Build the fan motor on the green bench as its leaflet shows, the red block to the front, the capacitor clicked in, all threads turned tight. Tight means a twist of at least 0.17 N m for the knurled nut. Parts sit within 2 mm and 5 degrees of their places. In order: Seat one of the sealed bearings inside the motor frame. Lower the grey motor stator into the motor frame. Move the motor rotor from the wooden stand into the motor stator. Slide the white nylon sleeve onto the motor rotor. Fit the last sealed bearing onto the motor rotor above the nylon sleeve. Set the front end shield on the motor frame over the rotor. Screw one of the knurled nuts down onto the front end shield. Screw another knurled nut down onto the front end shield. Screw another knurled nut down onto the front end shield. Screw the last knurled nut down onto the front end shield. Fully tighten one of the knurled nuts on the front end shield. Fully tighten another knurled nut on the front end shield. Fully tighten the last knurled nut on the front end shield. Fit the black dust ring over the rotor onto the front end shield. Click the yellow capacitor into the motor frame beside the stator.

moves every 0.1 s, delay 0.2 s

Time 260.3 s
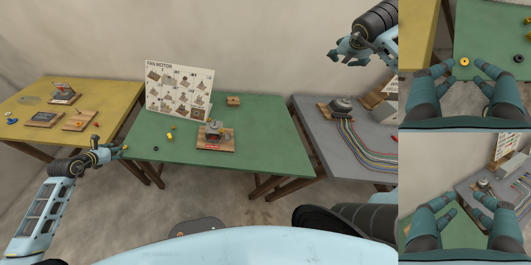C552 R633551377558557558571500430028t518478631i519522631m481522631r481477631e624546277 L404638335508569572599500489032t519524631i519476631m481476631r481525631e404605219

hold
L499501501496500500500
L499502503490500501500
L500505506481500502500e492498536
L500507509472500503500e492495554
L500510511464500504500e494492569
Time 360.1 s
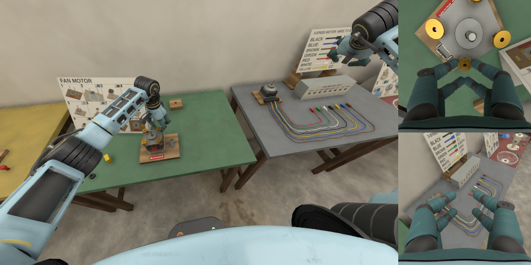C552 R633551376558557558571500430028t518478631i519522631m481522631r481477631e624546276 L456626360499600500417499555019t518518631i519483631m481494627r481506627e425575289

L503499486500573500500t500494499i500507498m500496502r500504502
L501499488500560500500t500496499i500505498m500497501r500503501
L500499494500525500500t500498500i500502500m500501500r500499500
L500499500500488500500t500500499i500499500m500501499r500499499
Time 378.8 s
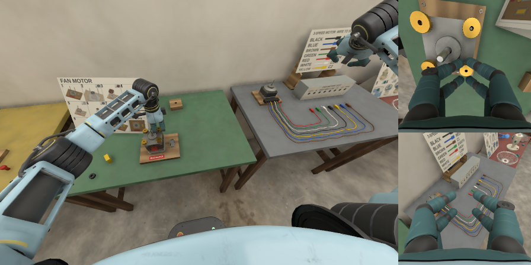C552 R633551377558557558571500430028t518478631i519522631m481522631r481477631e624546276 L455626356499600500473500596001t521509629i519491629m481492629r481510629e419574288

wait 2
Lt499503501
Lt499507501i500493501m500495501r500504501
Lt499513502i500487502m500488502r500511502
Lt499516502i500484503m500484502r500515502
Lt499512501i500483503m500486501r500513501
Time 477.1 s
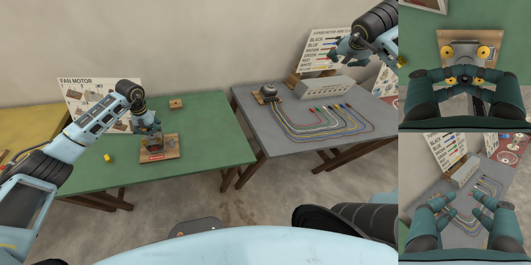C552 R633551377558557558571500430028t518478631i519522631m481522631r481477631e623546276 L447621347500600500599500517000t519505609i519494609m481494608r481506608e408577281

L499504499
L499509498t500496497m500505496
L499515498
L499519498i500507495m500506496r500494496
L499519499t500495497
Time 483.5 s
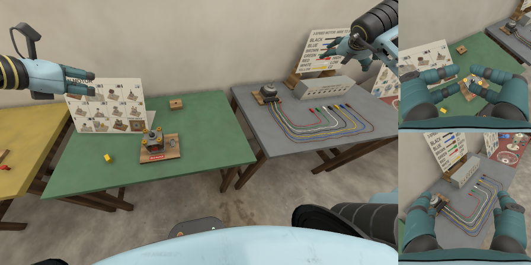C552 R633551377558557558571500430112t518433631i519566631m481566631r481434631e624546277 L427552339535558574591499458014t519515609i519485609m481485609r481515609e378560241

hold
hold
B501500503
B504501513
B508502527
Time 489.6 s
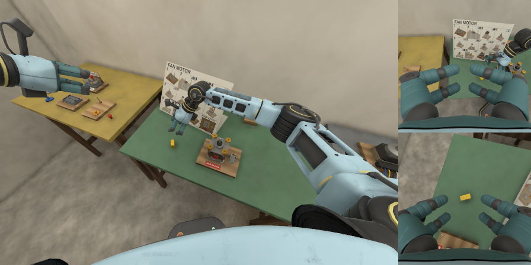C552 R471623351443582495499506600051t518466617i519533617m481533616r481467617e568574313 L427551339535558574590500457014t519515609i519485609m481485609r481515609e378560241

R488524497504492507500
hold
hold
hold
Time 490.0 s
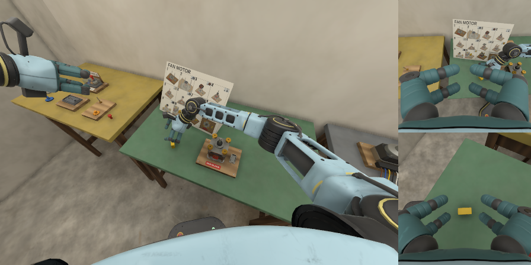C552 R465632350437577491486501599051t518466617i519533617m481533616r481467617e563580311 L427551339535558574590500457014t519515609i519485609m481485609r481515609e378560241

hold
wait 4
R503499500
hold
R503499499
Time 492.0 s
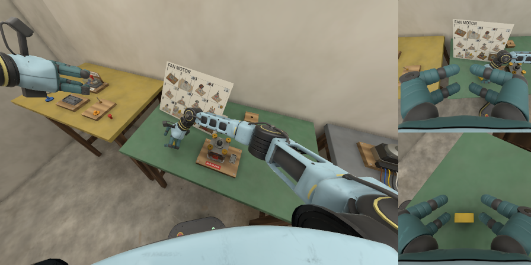C552 R463647350437577489483500598051t518466617i519533617m481533616r481467617e555585308 L427551339535558574590500457014t519515609i519485609m481485609r481515609e378560241

R501505499500500500500
hold
hold
hold
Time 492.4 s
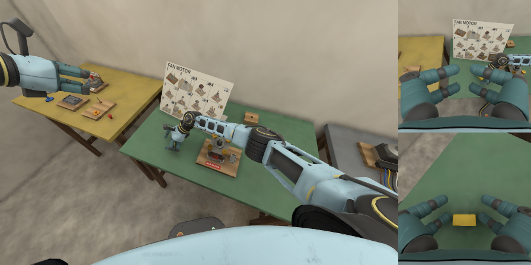C552 R462650350437577489482500598051t518466617i519533617m481533616r481467617e553586307 L427551339535557574590500457014t519515609i519485609m481485609r481515609e378560241

hold
Rt500511492i500490492m500490492r500510492
Rm500490492
Rt500510493i500490493m500490493r500510493
Rt500501500i500497499m500497499r500503499
Rt500504498i500491496m500490496r500511495
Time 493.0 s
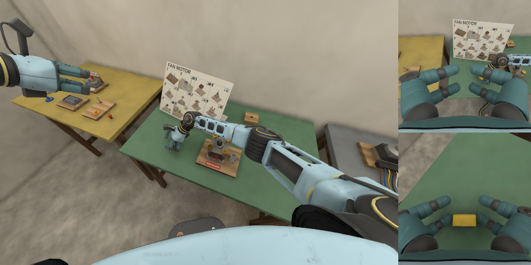C552 R462650350437577489482500598037t519474611i519527612m481527612r481473612e553586307 L427551339535557574590500457014t519515609i519485609m481485609r481515609e378560241

Rt500510494i500483490m500481489r500520488
Rt500514490i500479485m500476483r500524483
Rt500509494i500486491m500478485r500522485
Rt500495503i500511507m500497499r500503499
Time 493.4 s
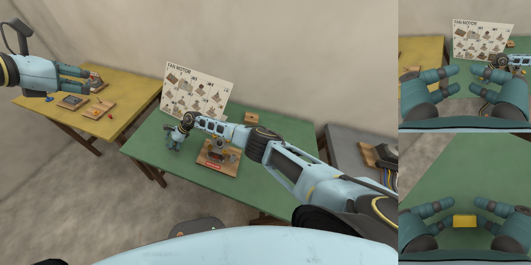C552 R462650350437577489482500598021t518480608i519518607m481524610r481476610e553586307 L427551339535557574590500457014t519515609i519485609m481485609r481515609e378560241

Rm500497499
Rt500493503m500496498r500504498
Rm500494498r500506497
Ri500503501m500494497r500507497
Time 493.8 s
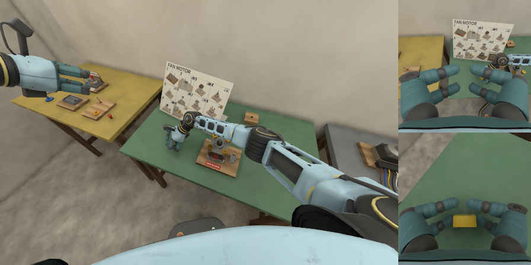C552 R462650350437577489482500598015t518482608i519514606m481525611r481475611e553586307 L427551339535557574590500457014t519515609i519485609m481485609r481515609e378560241

Rm500493497r500507496
Rm500492497r500508496
R502497499m500492496
R502494499m500491496r500509496
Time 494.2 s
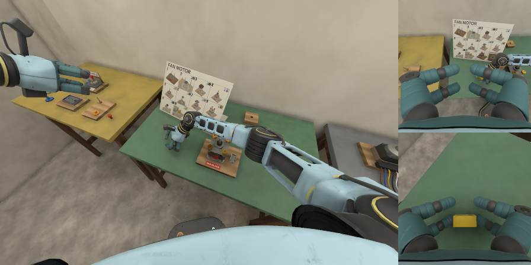C552 R462650350437577489482500598026t518479609i519521609m481525611r481475611e553586307 L427551339535557574590500457014t519515609i519485609m481485609r481515609e378560241

R505487498500501500500m500490495r500510495
R511476496500502500500
R520463493500504499500m500489495r500511495
R531451489500507499500m500489494r500511494
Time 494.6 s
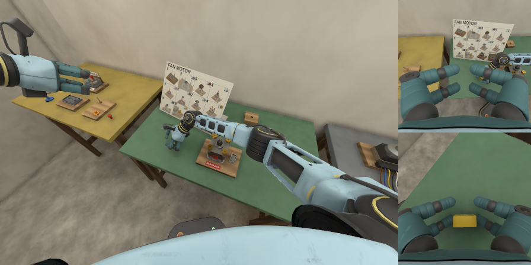C552 R463648349437577489483500599026t518479609i519521609m481525611r481476610e554586308 L427551339535557574590500457014t519515609i519485609m481485609r481515609e378560241

R542443485500509499500m500488494r500512494
R550440481500510499500
R556440479500510499500m500487493r500513493
R560442478499511499500e568469488
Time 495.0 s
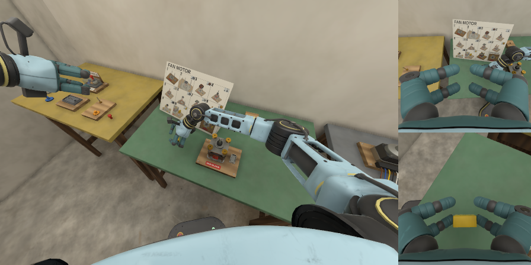C552 R472633347437578494491499600026t518479609i519521609m481524610r481476610e569582310 L427551339535557574590500457014t519515609i519485609m481485609r481515609e378560241

R564446478499511499500m500486492r500514492
R567450478499511499500
R571456477499511500500m500485492r500515492
R574462477499511500500m500485491r500515491
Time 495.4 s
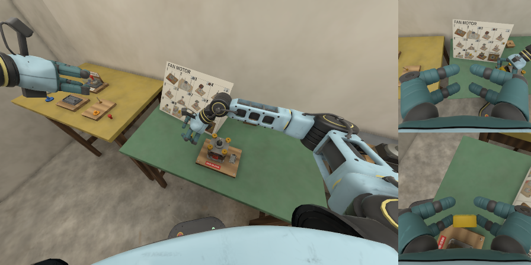C552 R490616341438578502503499600026t518479609i519521609m481524610r481476610e591573307 L427551339535557574590500457014t519515609i519485609m481485609r481515609e378560241

R576471477499511500500m500484491r500516491
R578482478499511500500
R576497479499510500500m500483490r500517490
R572514482499511500500
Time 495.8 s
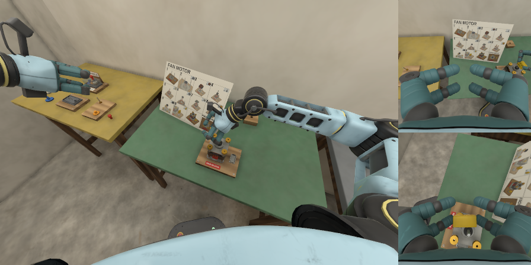C552 R513604335438578510515499599026t518479609i519521609m481524610r481476610e611564294 L427551339535557574590500457014t519515609i519485609m481485609r481515609e378560241

R561532486500511500500
R548549491500511501500m500482489r500518489
R532561496500510501500
R518566499500509501500r500519488
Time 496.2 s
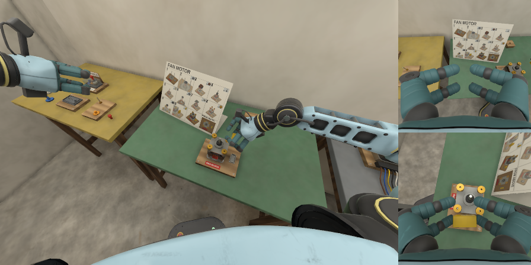C552 R534609330439577517527500596026t518479609i519521609m481524610r481476610e625555274 L426551339535557574590500457014t519515609i519485609m481485609r481515609e378560241

R508563500500507500500m500481488
R503554500500505500500
R501541499m500480487r500520487
R500528499
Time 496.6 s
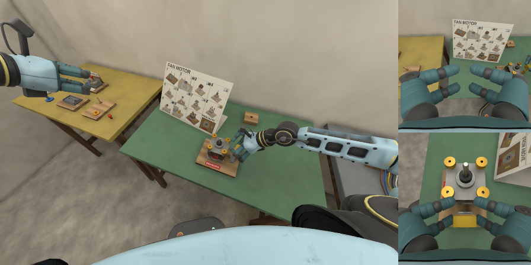C552 R540629330440577523536500593026t518479609i519521609m481524610r481476610e626556270 L426551339535558574590500457014t519515609i519485609m481485609r481515609e378560241

R500517498r500520486
Rm500479486r500521486
hold
R500501499m500479485r500521485
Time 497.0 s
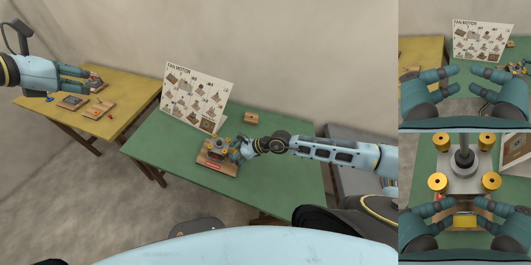C552 R540638330440577524537501593026t518479609i519521609m481524610r481476610e625561273 L427551339535558574590500457014t519515609i519485609m481485609r481515609e378560241

Rm500478485r500522485
hold
Rm500478484r500522484
Rm500477484
Rr500523483
Rm500477483
hold
Rm500476482r500524482
hold
Rr500524481
Rm500475481r500525481
hold
R499500499m500475480r500525480
hold
Rr500526479
Rm500474479
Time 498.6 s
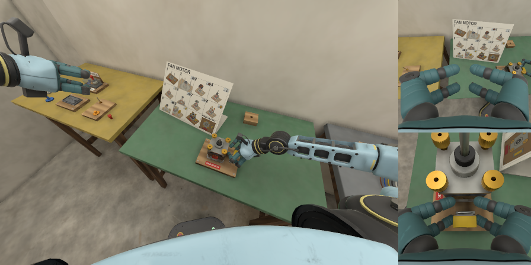C552 R540639330440577524538500593026t518479609i519521609m481523610r481476610e624561273 L426551339535558574590500457014t519515609i519485609m481485609r481515609e378560241

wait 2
R500500500
R500501501
R499503501
R499505500
R500506500
R500507499
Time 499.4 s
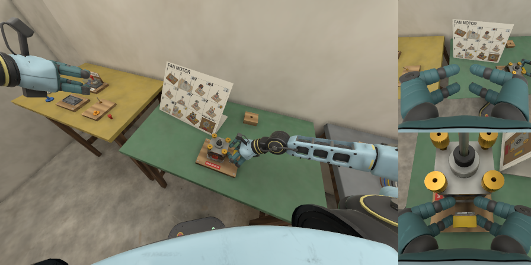C552 R539639330440577524537500593026t518479609i519521609m481523610r481476610e624562274 L426551339535558574590500457014t519515609i519485609m481485609r481515609e378560241

R500507499
R500507499
R500507499
R500507499
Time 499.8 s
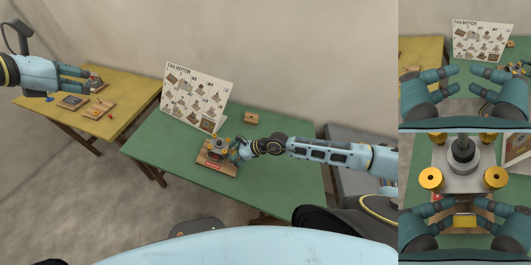C552 R539642331440577524538500593026t518479609i519521609m481523610r481476610e624563274 L427551339535558574590500457014t519515609i519485609m481485609r481515609e378560241

R500508499
R500509500
R500509499r500526479
R500510499m500474479
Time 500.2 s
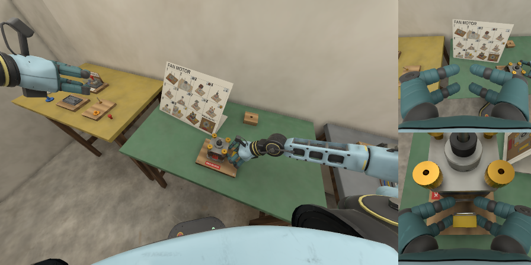C552 R539644331440577524538500593026t518479609i519521609m481523610r481477610e623564275 L426551339535558574590500457014t519515609i519485609m481485609r481515609e378560241

R500511499500499500500
R500512499
R500513499
R500512499
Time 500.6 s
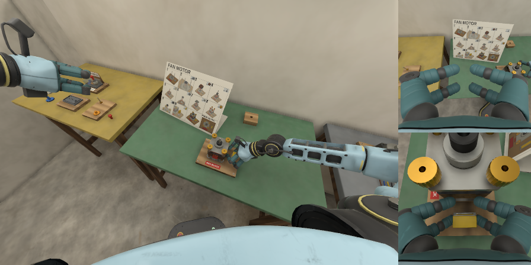C552 R539645331441577524537500593026t518479609i519521609m481523610r481477610e623565276 L426551340535557574590500457014t519515609i519485609m481485609r481515609e378560242

hold
R501511499
R501511499
hold
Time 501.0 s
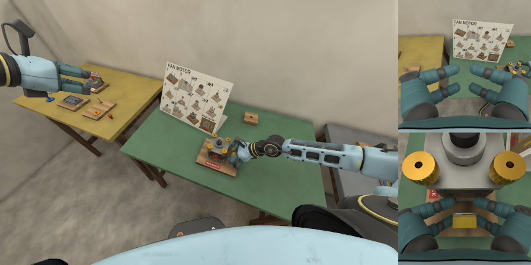C552 R539646332441577524537499593025t518479609i519521609m481523609r481476609e623565277 L426551340535557574590500457014t519515609i519485609m481485609r481515609e378560242

R501501501500500500500
R501501500500500501500
Rt500499501i500501501
hold
hold
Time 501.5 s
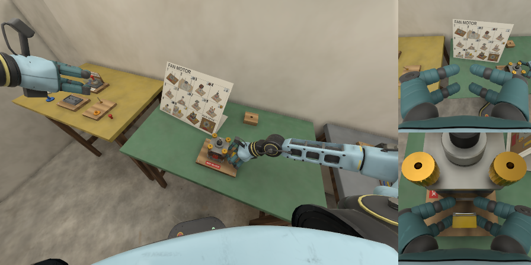C552 R540646331442578523537500593025t518479609i519521609m481523609r481476609e623565276 L426551340535557574590500457014t519515609i519485609m481485609r481515609e378560242

Ri500501501
hold
R500501499
R500500499
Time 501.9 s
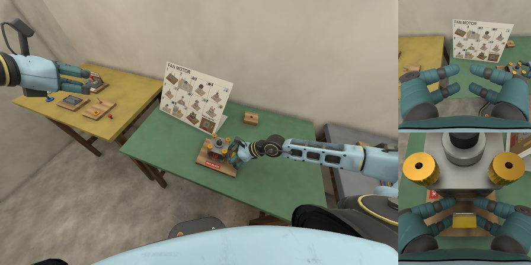C552 R539646331441577524537500593025t518479609i519521609m481523609r481476609e623565276 L426551340535557574590500457014t519515609i519485609m481485609r481515609e378560242

R500499499i500501501m500474480
R500497499
R500496499t501499500
R500495499i500501501
R500499499
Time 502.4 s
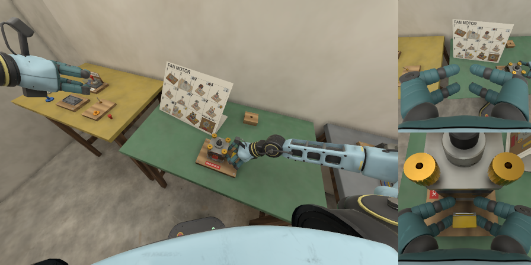C552 R539645331441577524537500593026t518479609i519521609m481523609r481476610e623565275 L426551339535558574590500457014t519515609i519485609m481485609r481515609e378560241

R500500499
hold
hold
hold
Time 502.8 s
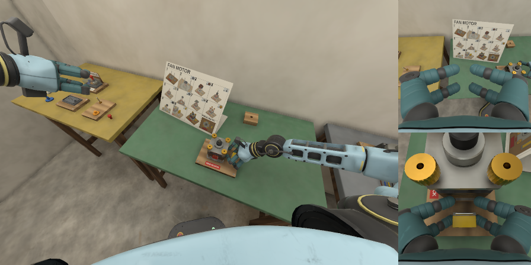C552 R539645331440577524537500593027t519478609i519521610m481523610r481476610e623565275 L426551339535558574590500457014t519515609i519485609m481485609r481515609e377560241

hold
Rt499496501i500505501m500477482r500524482
Rt499487507i500514507m500480491r500522491
Rt499485508i500516508m500481493r500521493
Rt500485508i500516508m500482495r500520494
Rt500488505i500514505m500482494r500519493
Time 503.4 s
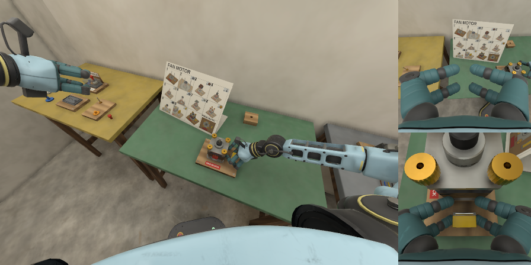C552 R539645331440577524537500593032t519475610i519524610m481523610r481476610e623565275 L426551339535558574590500457014t519515609i519485609m481485609r481515609e378560241

Ri500512504m500483494r500518493
Rt501492502m500485494r500516493
Rm500486494r500515494
Rt501493502m500488495r500514494
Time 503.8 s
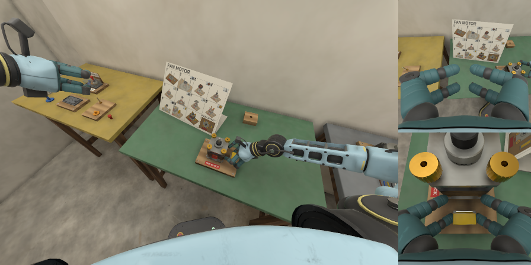C552 R540645331440576524537500593050t519467617i519533616m481524615r481476615e623564275 L426551340535558574590500457014t519515609i519485609m481485609r481515609e377560242

Rt500494501i500502500m500489495r500513494
Ri500496497m500491495r500512494
Ri500495497m500492496r500511495
Rt500495501i500496497m500494496r500509495
Ri500496497m500495497r500508496
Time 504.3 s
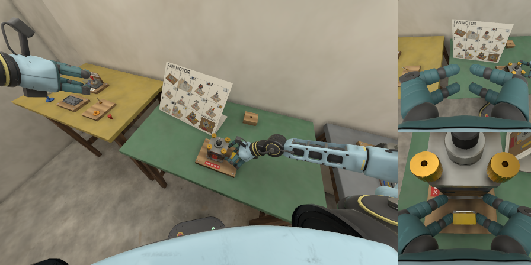C552 R540645331440577523536499593053t519467617i519536618m481524615r481475615e623564275 L426551340535558574590500457014t519515609i519485609m481485609r481515609e377560242

Ri500496497m500497498r500507497
Ri500495497m500498499r500506497
R496499501t500496500i500495496m500499499r500505497
R496495501i500494496m500500499r500503498
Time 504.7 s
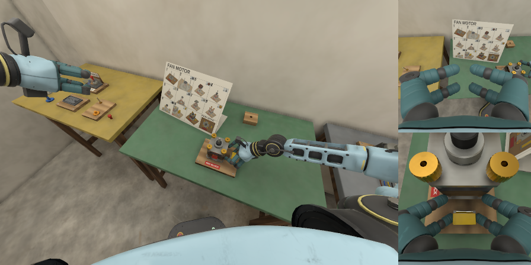C552 R539645331440576523536500593052t519466617i519535617m481525614r481475615e623564275 L426551340535558574590500457014t519515609i519485609m481485609r481515609e377560242

R496484501t500497500m500501500r500502498
R495470501i500495496m500503501r500502499
R494454501i500498499m500504501r500501499
R493443502500501500500t500498499i500502501m500504501r500500499
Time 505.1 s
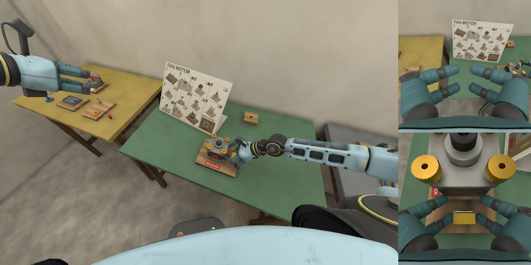C552 R539641330440577523536500593047t519467616i519530614m481526614r481474614e623563274 L426551340535558574590500457014t519515609i519485609m481485609r481515609e377560241

R493437502t500499499i500503502m500504501r500495501
R487426506t500501498i500502501m500503501r500494502
R483433507t500503497r500494502
R485455504m500502500
